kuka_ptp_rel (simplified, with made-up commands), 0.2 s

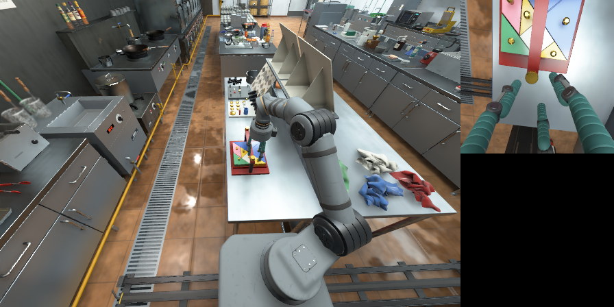R joints 62 -81 43 70 -23 79 126, 562 11 1013, 1 0 -100, 78 -62 1, 60. Torso joints 803. Base. Camera 20 168 1635, 66 -2 -75, -3 -100 0

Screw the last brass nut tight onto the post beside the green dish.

PTP_REL {A1 6.51, A2 -2.78, A3 -5.78, A4 6.40, A5 0.17, A6 -0.66, A7 -3.47}
